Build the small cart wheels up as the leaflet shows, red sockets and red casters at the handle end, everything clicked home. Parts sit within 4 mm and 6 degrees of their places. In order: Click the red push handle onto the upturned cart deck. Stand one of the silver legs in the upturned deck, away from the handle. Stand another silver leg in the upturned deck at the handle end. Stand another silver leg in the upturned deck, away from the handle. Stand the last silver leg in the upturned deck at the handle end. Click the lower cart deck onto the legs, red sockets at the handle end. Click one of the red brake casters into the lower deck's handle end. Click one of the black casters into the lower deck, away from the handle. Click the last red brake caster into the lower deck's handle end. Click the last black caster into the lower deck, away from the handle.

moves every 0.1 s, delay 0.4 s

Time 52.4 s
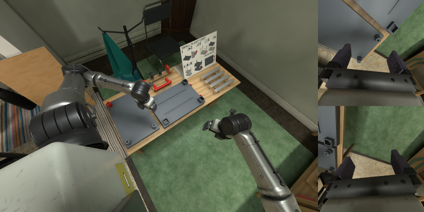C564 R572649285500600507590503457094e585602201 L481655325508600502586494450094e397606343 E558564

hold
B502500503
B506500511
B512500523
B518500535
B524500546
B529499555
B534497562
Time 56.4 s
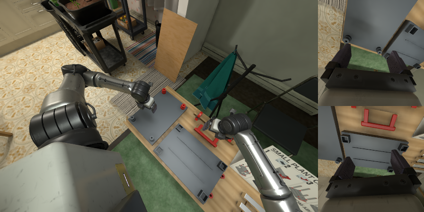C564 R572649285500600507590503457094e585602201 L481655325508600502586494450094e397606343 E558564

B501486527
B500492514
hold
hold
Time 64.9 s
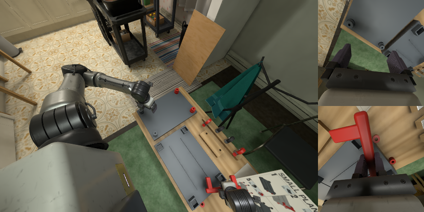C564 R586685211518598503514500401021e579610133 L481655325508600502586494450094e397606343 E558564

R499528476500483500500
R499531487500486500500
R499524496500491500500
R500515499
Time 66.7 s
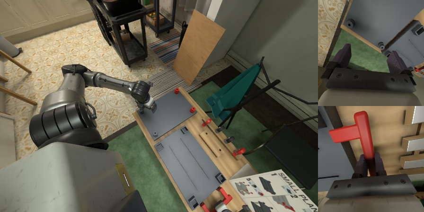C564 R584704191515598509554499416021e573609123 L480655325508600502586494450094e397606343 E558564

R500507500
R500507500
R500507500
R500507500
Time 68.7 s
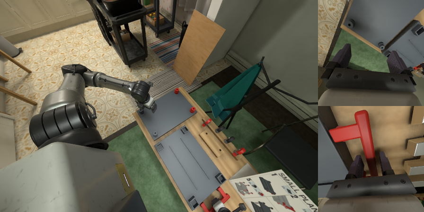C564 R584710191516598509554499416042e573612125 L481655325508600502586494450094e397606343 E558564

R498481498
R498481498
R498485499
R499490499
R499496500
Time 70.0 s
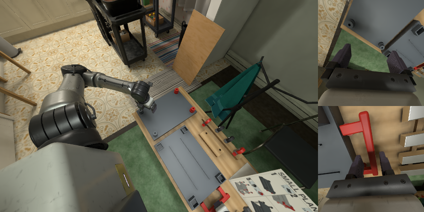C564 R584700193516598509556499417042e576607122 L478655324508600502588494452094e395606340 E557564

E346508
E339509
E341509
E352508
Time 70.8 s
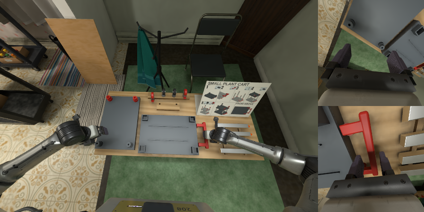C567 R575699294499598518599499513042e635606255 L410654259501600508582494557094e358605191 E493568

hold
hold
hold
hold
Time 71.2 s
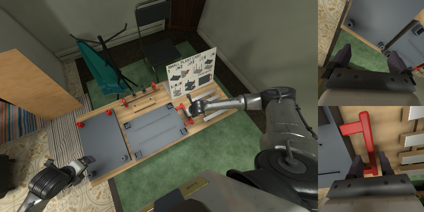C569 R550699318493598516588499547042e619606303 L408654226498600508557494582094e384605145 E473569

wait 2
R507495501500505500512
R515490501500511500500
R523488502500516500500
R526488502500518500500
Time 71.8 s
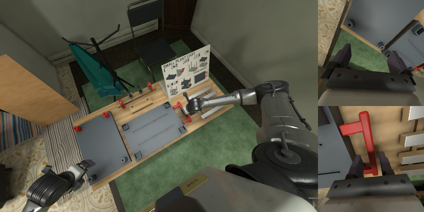C569 R549699319492598516587499549042e618606305 L408654225498600508555494583094e385605143 E471569

R527488502500518500500
R528489502500519500500
R529491502500519500500
R529492503500519500500
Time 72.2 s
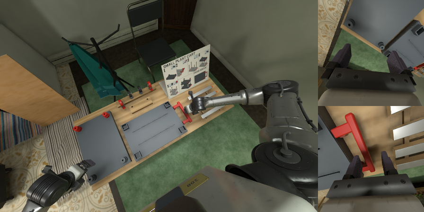C569 R557694320496598518596499529054e624601302 L409654225498600508555494583094e385605143 E471569

R529494503500519500500
R529494503500519500500
R530495502500518500500
R530496502500518500500
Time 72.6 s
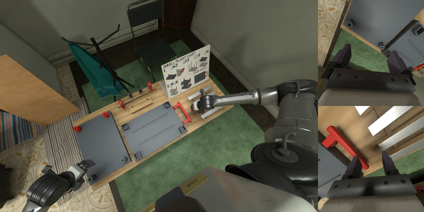C569 R569690321501598518600499502054e631594298 L409654225498600508555494583094e385605143 E471569

R530498502500519500500
R530499503500519501500
R530500503500518500500
R529501502500519500500
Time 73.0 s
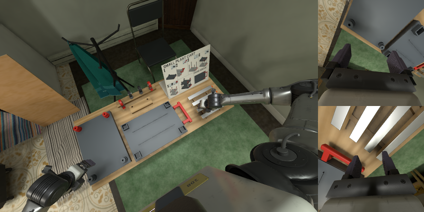C569 R582688322505598517597499474054e637587295 L409654225498600508555494583094e385605143 E471569

R529504502500519500500
R529506502500519500500
R528509503500518500500
R526513503500518500500
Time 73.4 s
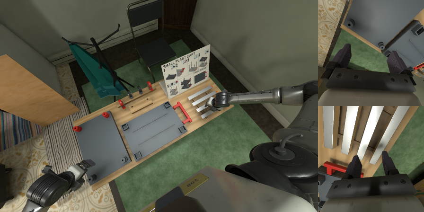C569 R595688323510598515585500448054e640582292 L409654225498600508555494583094e385605143 E471569

R522518502500518500500
R517520502500517500500
R511518502500514500500
R506514501500511500500
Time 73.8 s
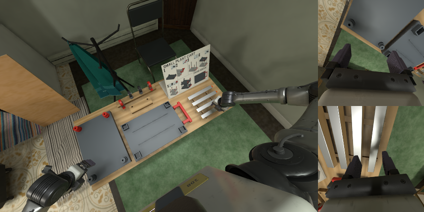C569 R607692324513598512568500427054e641581290 L409654225498600508555494583094e385605143 E471569

R502509501500506500500
R501505500500503500500
R500502500
hold
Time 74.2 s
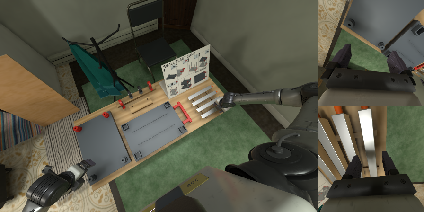C569 R612700325515598509550500414054e639586291 L409654225498600508555494583094e385605143 E471569

hold
R500506501
R500513501
R500519501
R502521502
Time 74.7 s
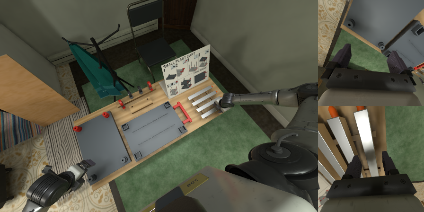C569 R613701325515598508548500412054e639587292 L409654225498600508555494583094e385605143 E471569

R503520502
R503517501
R502513501
R501508501500500500460
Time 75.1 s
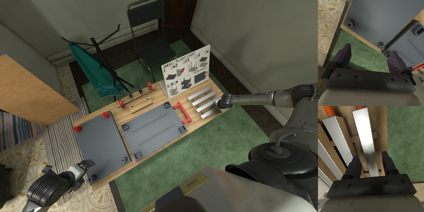C569 R613707325515599508548500412054e637593293 L408654225498600508555494583094e385605143 E471569

R501504501500500500460
R500502500500500500460
hold
R500501500
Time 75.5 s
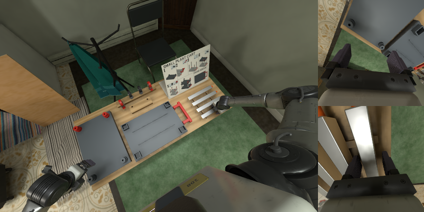C569 R614714326515598508548500412054e634597293 L408654225498600508555494583094e385605143 E471569

R500500500500500500460
R500500500500500500463
hold
hold
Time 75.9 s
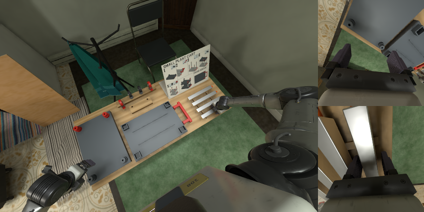C569 R614715326515598508548500412042e634598293 L408654225498600508555494583094e385605143 E471569

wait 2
R500492500
R500484500
R500476501500499501500
R498472500501497502500
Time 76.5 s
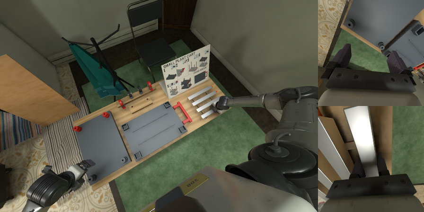C569 R614715326515599508548500412029e634598293 L408654225498600508555494583094e385605143 E471569

R489469499504493505500
R479468498507488507500
R470471496508486508500
R464475494509486509500
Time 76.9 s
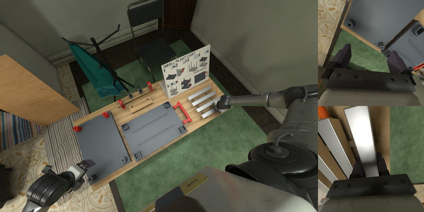C569 R614707326514599509549501413029e638590292 L408654225498600508555494583094e385605143 E471569

R460478493509486509500
R458479492509485508500
R456480493510486507500
R454480492511486507500
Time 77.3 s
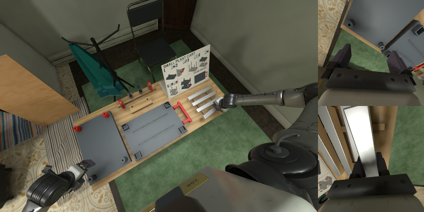C569 R604694325502598520562514423029e642581290 L409654225498600508555494583094e385605143 E471569

R452481491511486507500
R451482491511486506500
R449482491512487505500e492515507
R447482491513487505500
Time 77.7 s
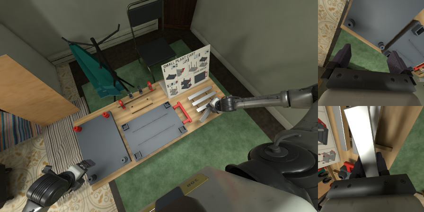C569 R585685322486593533574532441029e642580289 L409654225498600508555494583094e385605143 E471569

R447482491513488504500
R448483490513489503500
R448483489514490503500
R448484490514490502500
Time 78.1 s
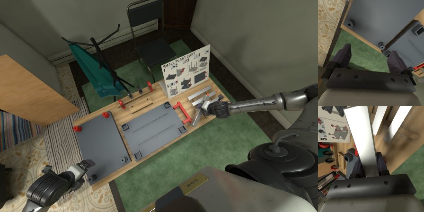C569 R564678318471585544581547464029e639587292 L409654225498600508555494583094e385605143 E471569

R448484490514491501500
R447484490514492501500
R448485489515493500500e463538510
R448485489515493500500
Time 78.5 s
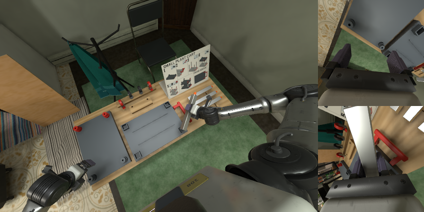C569 R542670313459573555583555488029e631601295 L409654225498600508555494583094e385605143 E471569

R447485490515494499500
R448485490516495499500
R448485490516496499500
R448486490516497498500
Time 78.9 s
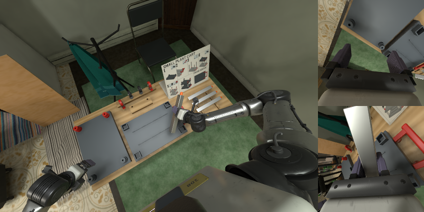C569 R519664309452560564583555510029e616617299 L409654225498600508555494583094e385605143 E471569

R448487489517497498500e442524501
R448487489518498497500
R448487489518499497500
R448488489517499497500
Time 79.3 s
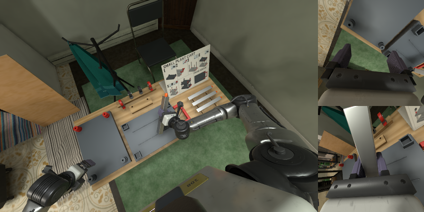C569 R497658305448545573582549528029e594632300 L409654225498600508555494583094e385605143 E471569

R449489489518499497500
R450491489518500497500e444504493
R451493490518501497500e445500492
R452495490518501497500e448499489
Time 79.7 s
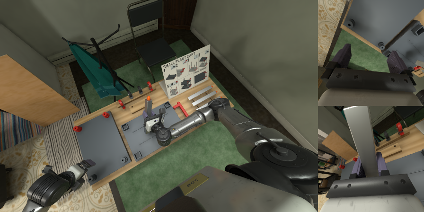C569 R474652300448526581584536541029e569639298 L409654225498600508555494583094e385605143 E471569

R454499490518502496500e451498485
R458504490517502496500e454497482
R467513492516501497500
R478522495513501497500
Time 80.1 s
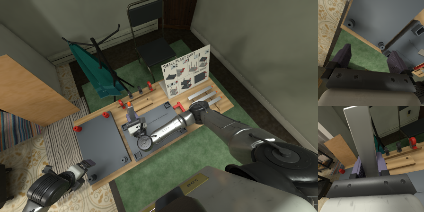C569 R453649296450506586585520548029e545640294 L408654225498600508555494583094e385605143 E471569

R490522497507501498500
R498515499502500499500
R501508501
R501504501
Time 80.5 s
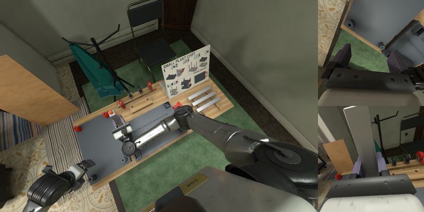C569 R437652292452486587587503549029e529640286 L408654225498600508555494583094e385605143 E471569

R500501500
hold
hold
hold
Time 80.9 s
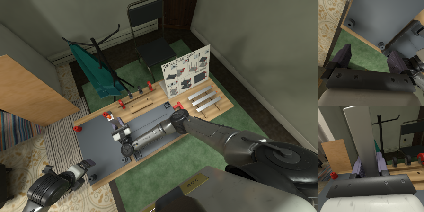C569 R435658292452483586587500548029e528640284 L409654225498600508555494583094e385605143 E471569

R500501500
R500504500500500501500
R500506500
R500507500
R500507500
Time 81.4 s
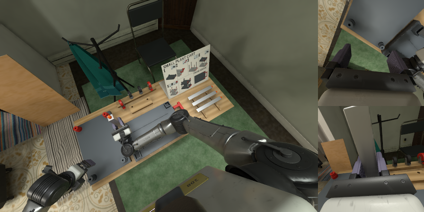C569 R435658292452483586587500548029e528641284 L409654225498600508555494583094e385605143 E471569

R500507500
R500507500
R500507500
R500507500
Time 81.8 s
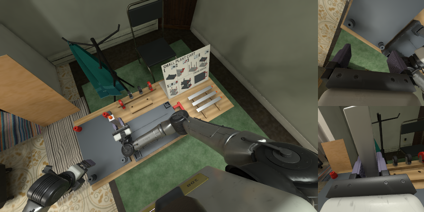C569 R435660292452483586587500548029e528641283 L409654225498600508555494583094e385605143 E471569

R500507500
R500507500
R500507500
R500507500
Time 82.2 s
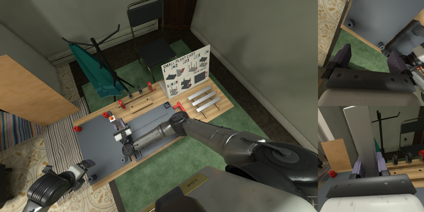C569 R435663292452483586587501548029e527642281 L409654225498600508555494583094e385605143 E471569

R500507500
R500507500
R500506499
R500506499
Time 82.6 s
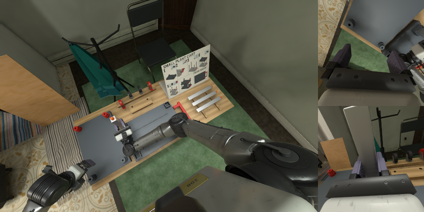C569 R435667292452483586587500548029e527643280 L409654225498600508555494583094e385605143 E471569

R501509500500500500500
R501511500
R502511499
hold
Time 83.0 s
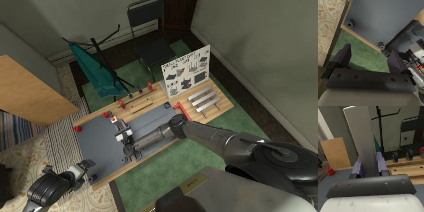C569 R435669292452482586587500548029e526643278 L408654225498600508555494583094e385605143 E471569

R502512499
hold
hold
R501500499
